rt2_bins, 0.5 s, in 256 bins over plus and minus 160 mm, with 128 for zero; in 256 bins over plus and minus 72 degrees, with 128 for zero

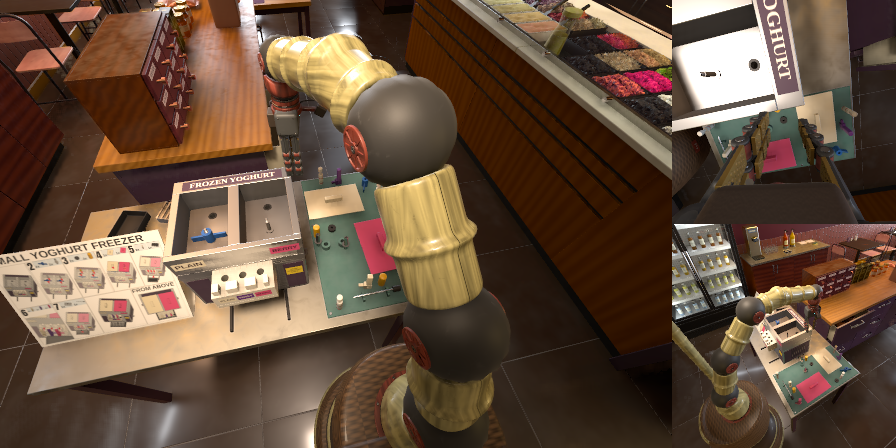R 667 163 330, -1 0 -100, 99 -16 -1, 42. Base. Camera 49 178 887, 57 -12 -81, -21 -98 0

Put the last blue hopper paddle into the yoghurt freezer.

0 169 61 75 128 129 130 174 128 128 128
